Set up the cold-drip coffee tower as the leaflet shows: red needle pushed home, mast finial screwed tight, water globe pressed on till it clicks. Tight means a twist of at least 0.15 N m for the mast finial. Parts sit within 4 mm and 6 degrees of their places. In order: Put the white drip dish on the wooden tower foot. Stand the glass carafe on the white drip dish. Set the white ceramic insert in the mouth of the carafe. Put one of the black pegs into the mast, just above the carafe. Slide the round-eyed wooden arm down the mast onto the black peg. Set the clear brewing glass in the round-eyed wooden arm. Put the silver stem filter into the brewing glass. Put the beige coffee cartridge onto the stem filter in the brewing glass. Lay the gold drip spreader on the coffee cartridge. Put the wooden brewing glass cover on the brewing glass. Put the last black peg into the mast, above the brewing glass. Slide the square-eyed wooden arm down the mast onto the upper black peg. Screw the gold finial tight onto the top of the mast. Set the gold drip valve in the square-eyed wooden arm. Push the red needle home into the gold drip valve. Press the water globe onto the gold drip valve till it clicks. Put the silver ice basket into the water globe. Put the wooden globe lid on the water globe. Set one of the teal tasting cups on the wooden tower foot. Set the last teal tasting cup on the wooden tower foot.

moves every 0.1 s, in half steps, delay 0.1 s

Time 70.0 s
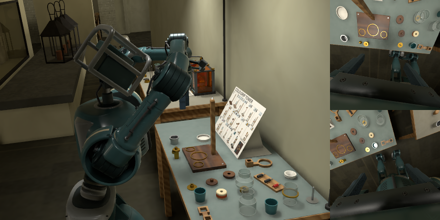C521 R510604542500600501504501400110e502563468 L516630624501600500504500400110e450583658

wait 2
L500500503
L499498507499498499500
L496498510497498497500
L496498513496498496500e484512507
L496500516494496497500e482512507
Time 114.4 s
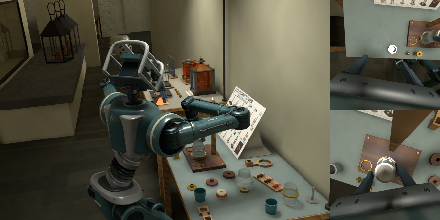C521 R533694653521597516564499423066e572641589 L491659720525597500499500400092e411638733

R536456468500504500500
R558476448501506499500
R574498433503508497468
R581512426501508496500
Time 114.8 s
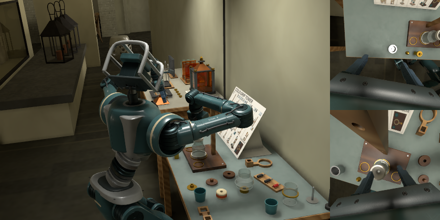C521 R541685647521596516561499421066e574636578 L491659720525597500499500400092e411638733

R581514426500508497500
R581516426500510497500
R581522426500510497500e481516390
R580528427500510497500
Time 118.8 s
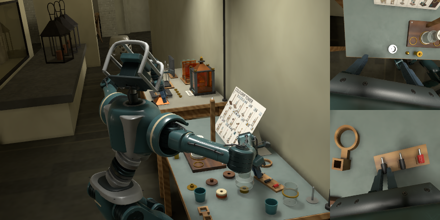C521 R596719596531594514544499410012e558652518 L491659720525597500499500400092e411638733

R469442505
R450438509500506500500
R433434515500508500500e503482503 Le500502500
R423436522499510501500
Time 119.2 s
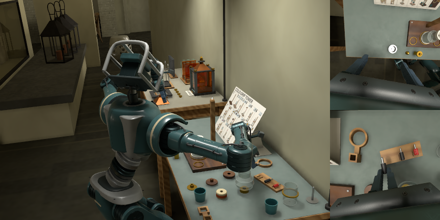C521 R588706598532594513541499409012e557650517 L491659720525597500499500400092e411637733

R419440529499510501500
R420450542499510501500 L500500500
R422458555500510500500
R425466566500510500500
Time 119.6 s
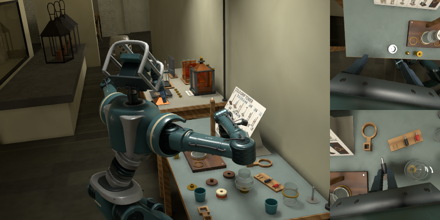C521 R571693605533594510534499406012e562646523 L491659720525597500499500400092e411638733

R427472572499510501500e553472616
R433478577500508503500
R436482583501508501500
R437486584501508501500
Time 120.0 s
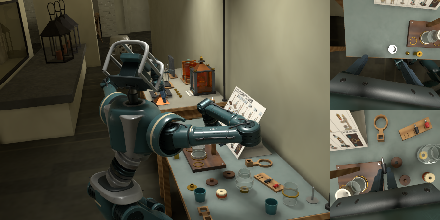C521 R556687621533594508528498404012e573641547 L491659720525597500499501400092e411638733

R437488584500508500500e505474633
R437488584500508500500e488454627
R438488586500508500500e478452617
R446490584501508501500e471470607
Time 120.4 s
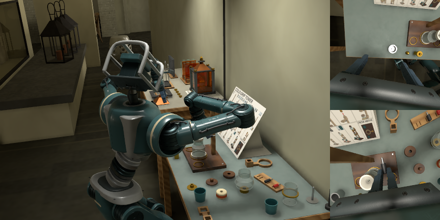C521 R542684640534594506521498402012e574634577 L491659720525597500499500400092e411638733

R458496577501508501500e467466586
R485502556e476472549
R508506531
R514506511501500501500
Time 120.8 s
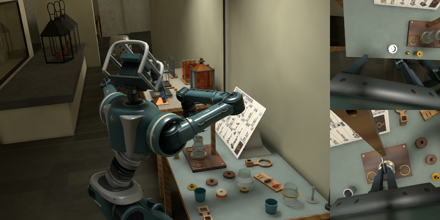C521 R536684654534594504517498401012e567627595 L491659720525597500499500400092e411638733

R507502504
hold
hold
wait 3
R507500496
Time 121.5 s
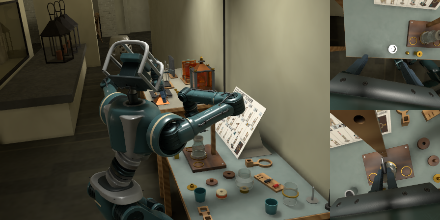C521 R537684655534594505517499401012e567628595 L491659720525597500499500400092e411638733

R514498494
R516498496
R516500499
R516500502
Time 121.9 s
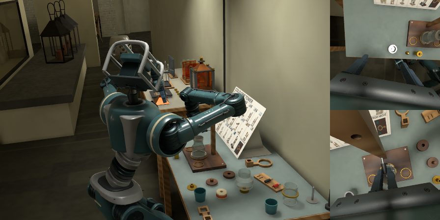C521 R540684654533594505517499401012e568628593 L491659720525597500499500400092e411638733

R514500503
R517500503
R516502502
R516500502
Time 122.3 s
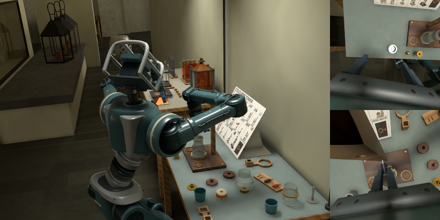C521 R543684654533594505517499401012e569628592 L491659720525597500499500400092e411638733

R513500502
R508500500
hold
hold
R506500500501502499514
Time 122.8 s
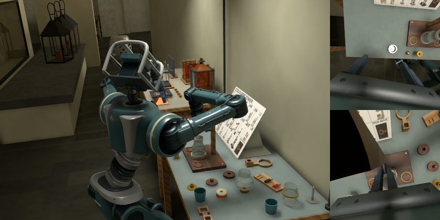C521 R545684655533594505517499401012e569629591 L491659720525597500499500400092e411638733

hold
R500502500
hold
hold
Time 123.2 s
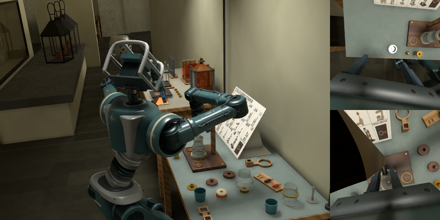C521 R545684655534594505516499401026e569629590 L491659720525597500499500400092e411638733

hold
hold
hold
R499500501
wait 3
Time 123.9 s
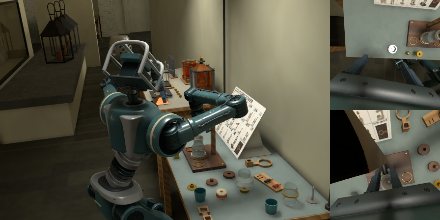C521 R545684655534594505516499401026e569629591 L491659720525597500499500400092e411638733

R479490496
R458482491
R449476488500494497500
R458478486500486497500
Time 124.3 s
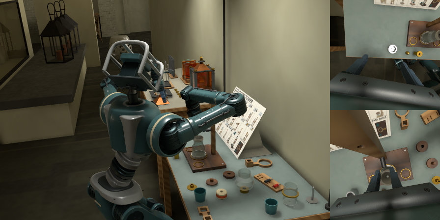C521 R539682654534594505517499401026e568628592 L491659720525597500499500400092e411638733

R487486476500468497500
R519494465501452496500
R534496461504444496500e526510407
R537498464504442496500e522514397
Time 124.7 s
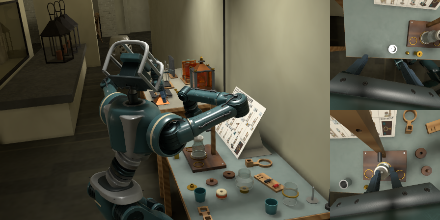C521 R538679648534593515543500410026e570626587 L491659720525597500499500400092e411638733

R536500465503442494500
R533500468503442494526
R531502472504442496500
R531504475504442496500
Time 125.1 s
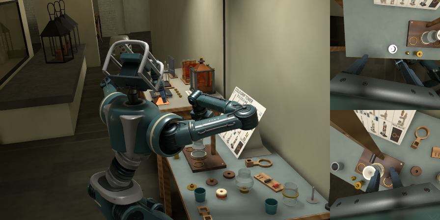C521 R546679641526591531577500436033e574631564 L491659720525597500499500400092e411638733

R531506478504442496500
R531506480504442499500
R534508483504442499500
R537512483506442497500
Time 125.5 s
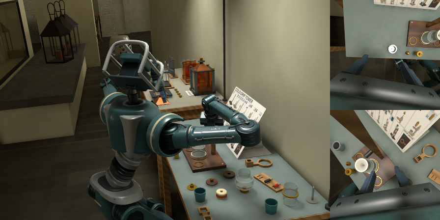C521 R552680636511590543597500474052e571639544 L491659720525597500499500400092e411638733

R538516485507440499500
R538518488506440500500
R541520490506442500500
R542522492506442500500e497510497
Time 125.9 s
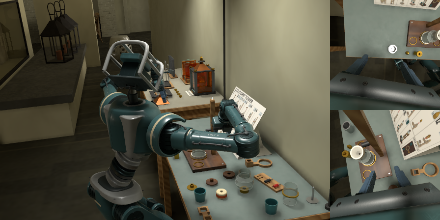C521 R561684633490588547598501518052e568645533 L491659720525597500499500400092e411638733

R545524492507442501500
R547526496507442501500
R545530498504442501500
R547530499504440501500
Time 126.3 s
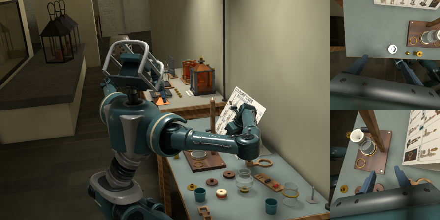C521 R570689631469585542582501558052e568648534 L491659720525597500499500400092e411638733

R545530498504440504500
R544530496504442504500
R544528496504442504500e518508572
R544528496503442503500
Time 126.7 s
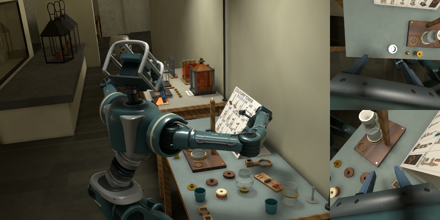C521 R580696630450582527549502587052e573652547 L491659720525597500499501400092e411638733

R548532495501442504500
R548538495501442504500
R540540495500446503500
R530538493500454503500
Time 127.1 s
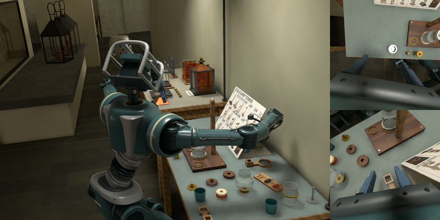C521 R590703629439579504508501600052e575654567 L491659720525597500499501400092e411638733

R521536496499472501500
R513536499
R507524499
hold
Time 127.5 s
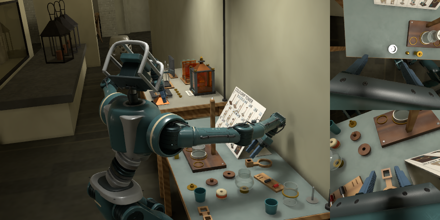C521 R593710629438578493491502600052e573657581 L491659720525597500499501400092e411638733

hold
hold
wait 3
R499518501501500499500
R497534500
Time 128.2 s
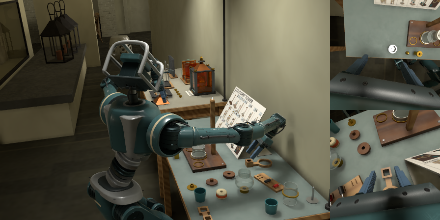C521 R594710629438578493491502600052e573658581 L491659720525597500499500400092e411638733

R499544499
R500544500
R499538501
R499526501
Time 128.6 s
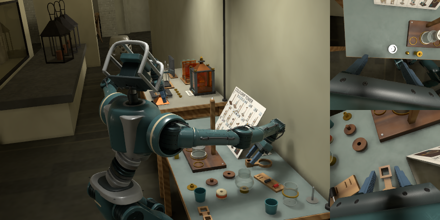C521 R593719629439579494491501600052e573662582 L491659720525597500499500400092e411638733

R500514500
hold
hold
R500500500500500500460
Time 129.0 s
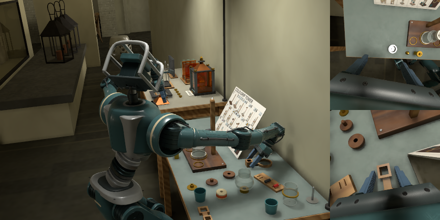C521 R593722629439579494491501600052e572664583 L491659720525597500499500400092e411638733

R500500500500500500460
R500500500500500500460
R500500500500500500460
hold
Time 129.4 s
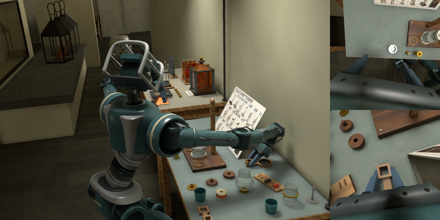C521 R593722629439579494491501600032e572664583 L491659720525597500499500400092e411638733

hold
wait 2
R497478500e507484493
R496458501500502500500e509474480
R491448503500510500500e512474469
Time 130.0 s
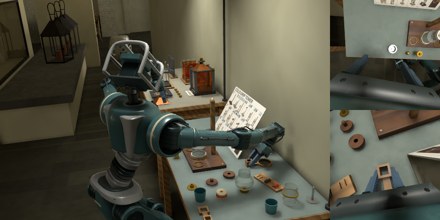C521 R593721629439579493491501600031e572663583 L491659720525597500499500400092e411638733

R487448507500520500500
R482440510500534500500
R476432513501548501500
R472430514501556501500
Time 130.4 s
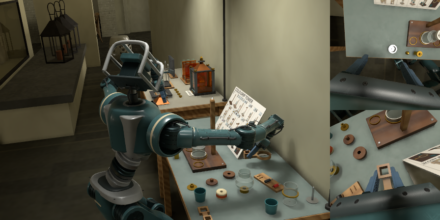C521 R590709630439579503506501600031e575657573 L491659720525597500499500400092e411638733

R472432517501558501500e496474414
R472432517501558501500
R473434515501558501500
R473434515501558501500
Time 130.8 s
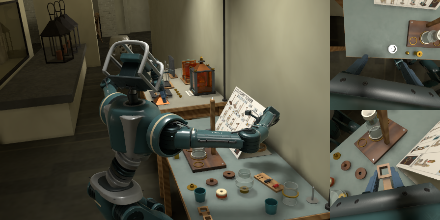C521 R584695634446579528547501588031e574652555 L491659720525597500499500400092e411638733

R473434515500556503500
R474434514499556501500
R476434513500558500500
R476434513500558500500e485470462
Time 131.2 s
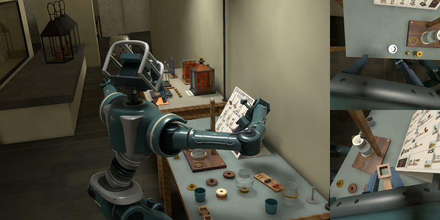C521 R579681637463580548579501561031e571648542 L491659720525597500499500400092e411638733

R476436510501556501500e486466472
R476436510501556501500
R476436510499558501500
R477436508499556501500
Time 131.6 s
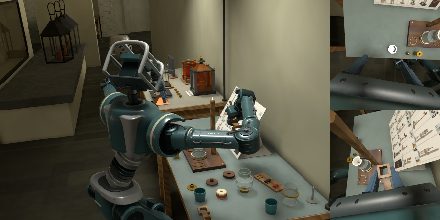C521 R573666639487579560597500522031e568641535 L491659720525597500499500400092e411638733

R476436507500556500500
R472428508501558501500
R469420511501558501500
R467422512499556501500e500426554
